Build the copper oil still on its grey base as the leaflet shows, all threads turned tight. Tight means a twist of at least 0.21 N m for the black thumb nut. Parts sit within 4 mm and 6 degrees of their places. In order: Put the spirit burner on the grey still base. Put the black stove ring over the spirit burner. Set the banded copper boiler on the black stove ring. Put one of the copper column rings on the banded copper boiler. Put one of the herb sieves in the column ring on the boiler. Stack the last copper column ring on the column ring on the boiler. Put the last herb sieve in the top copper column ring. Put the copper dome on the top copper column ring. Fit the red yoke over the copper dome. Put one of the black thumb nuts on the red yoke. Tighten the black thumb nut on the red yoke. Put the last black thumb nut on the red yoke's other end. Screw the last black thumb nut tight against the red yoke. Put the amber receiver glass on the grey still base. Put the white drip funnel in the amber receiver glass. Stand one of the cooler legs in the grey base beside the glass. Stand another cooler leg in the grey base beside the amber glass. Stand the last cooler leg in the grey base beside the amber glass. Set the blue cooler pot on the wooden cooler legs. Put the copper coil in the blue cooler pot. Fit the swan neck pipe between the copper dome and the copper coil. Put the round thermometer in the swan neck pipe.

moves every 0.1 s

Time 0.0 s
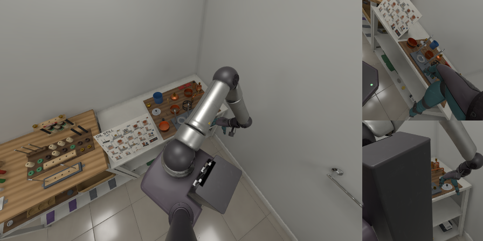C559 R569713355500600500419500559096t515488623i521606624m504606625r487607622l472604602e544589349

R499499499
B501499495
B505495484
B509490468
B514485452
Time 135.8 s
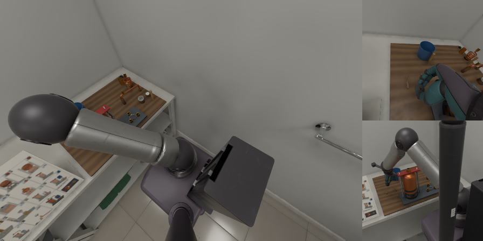C559 R348660320476595480465511593016t515530624i524560625m506562625r490541561l478540555e437552283

R540419523499467500500t501511497i499495499r499500497l500501498
R547425527500467499500l501501498e579461554
R553431531500467499500t502509497i499497499r500501498e576470541
R557437532499466499500t502506498i499498499m500497499r500501498l500501498e570476528
R562444535499466500500t502505499i500499499
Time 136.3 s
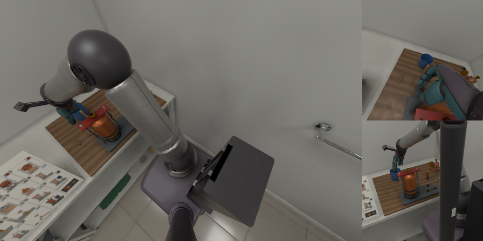C559 R365631330488595472430512570016t514530624i523560625m506562625r490542557l479541552e466536302

R567451537498465500500t501505499r500501499
R571459540499466500500t501507499i500498500
R573467541499466499500t501508498i499497500m500496499
R561486534499472500500i499497499
R544505524498479500500t501505499i499498499m500497499
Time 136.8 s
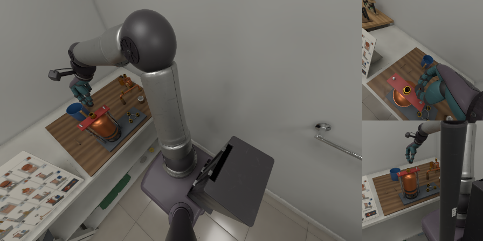C559 R392616344503595470407513533016t515530624i523560625m507562625r490543556l478542551e487533309

R525515513498487500500t501503499i500499499m499498499
Rt501502499m499499499r500500501l501499501
Rr500500502l501499502
Ri500499500r500499502
Rt501506499i500498500m500498499
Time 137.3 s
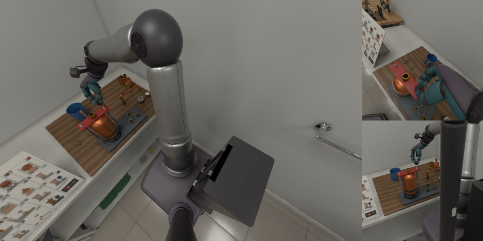C559 R398620348506595469403514522016t515530624i524560625m506562625r490542558l479541553e489535313

Rt501509498i499496499m500496499r500500499l500500499
Rl500501499
Rt501507498i499497499m500497499r499501498l500501499
Rt501506499i500498500l500501499
Rt501504499i500499500m500498499
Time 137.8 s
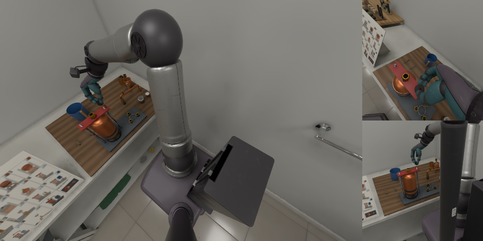C559 R398620348506595468404514522016t515530624i523560625m506562625r490543557l478542552e489535313

hold
Rt501502499i500499499m500499499r500500501l501499501
R500499500501500497500m500499500
R498499500502499493500r500499502l501499502
R496499499503499489500t500505499i499498500m500498499
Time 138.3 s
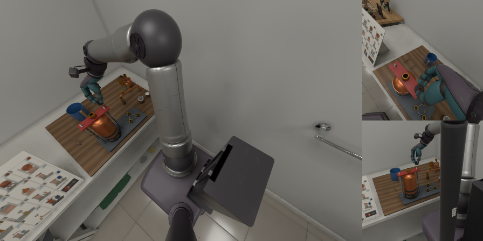C559 R398620348509595469404516522016t515530624i524560624m506562625r490542558l479541553e488535313

R496499499504499487500t501508498i499497499m500496498r500500499l500500499
R497499499504499489500r500501498
R499499500m500497499
R500499500r500501499l500501499
Rt501508498
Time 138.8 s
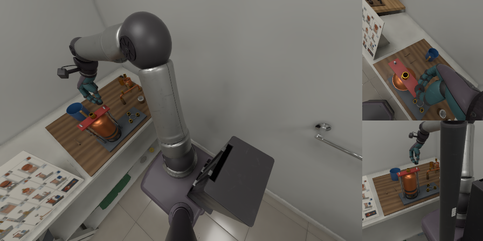C559 R397620348521594473406527522016t515530624i523560624m506562625r490543557l478541551e483536313

hold
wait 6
R501500500
R501502499500500499500
R501505499
R501506499
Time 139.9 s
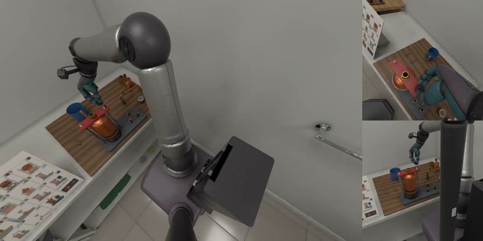C559 R397621348522594473407528522016t515530624i523560624m506562625r490543556l478542551e482536314

R501507499
R501507499500500499500
R501508499
R500508499501499499500
R500508499501499499500
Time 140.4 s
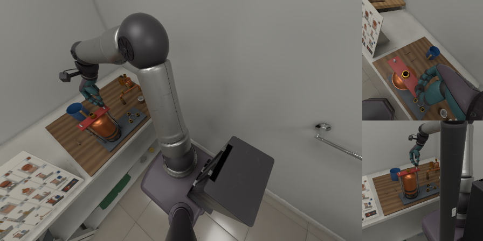C559 R397624348523594474407529522016t515530624i523560624m506562625r490543556l478542551e482536314

R501507499
R501507499
R501507500
R501507500t501507499r500500499
R501507500
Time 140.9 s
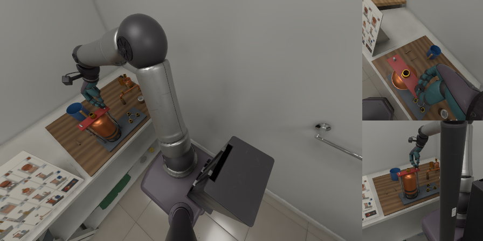C559 R397627348524594474407530521016t515530624i523560624m506562625r490543556l478542551e481537315

R501507500
R501507500t501505498i500498500
R501508500t501504498i500499500m500498499
R501508500t500503499m500499500r500500501
R501499500t500505499m500499500l501499501
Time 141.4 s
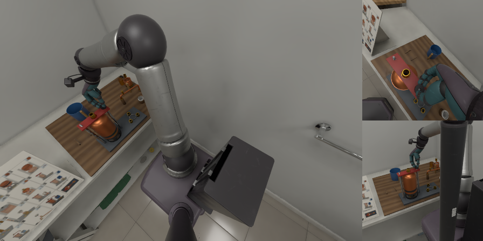C559 R396629348524594474407529521016t516529624i523559625m506561624r490543556l478542551e480538317

hold
Rt500506499i500498500m500498500
hold
Rm500498499
hold
R501498499500499500500t500505499i499499499m500499499r500500501l500500501
R501498499500498500500t500499500i500505500m500504500r500498503l501499503
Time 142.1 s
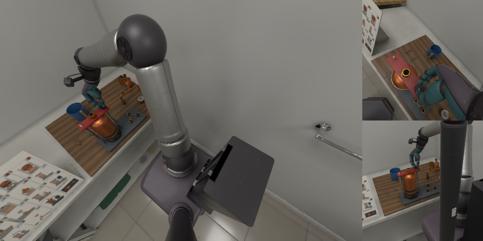C559 R397629348524594474407530521016t516530624i524560625m506562625r490543558l478541552e480537316

R501499499500496500500t499492500i500512500m500511500r500497505l500499503
R501499500500495500500t499489500i500514500m500513500r500499504l500499506
R502500499502484503500i500510500r500500503l500499504
R503501497505464508500r500500502l501499504
R505502496507443514500r500500502
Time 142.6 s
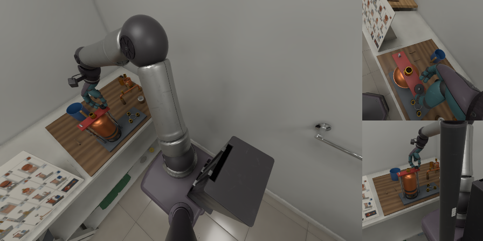C559 R397629347525595482403526500041t514519624i524575625m506575625r490540563l479539559e481538318

R506503496507430519500r500500502
R507503497504424522500r500500502
R507503498499422523500
R507502499496422521500
R505501500495422514500
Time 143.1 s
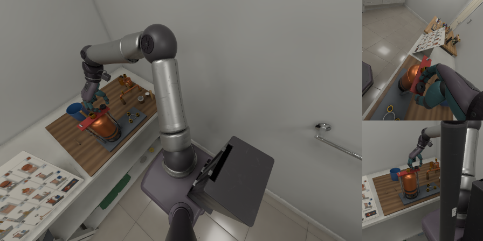C559 R398631347504600501445503417041t514519624i524575625m506575625r490540566l479539560e485549335

R503500501496423507500
R501500500498423502500
R500500500499434500500
R501500499500455499500
hold
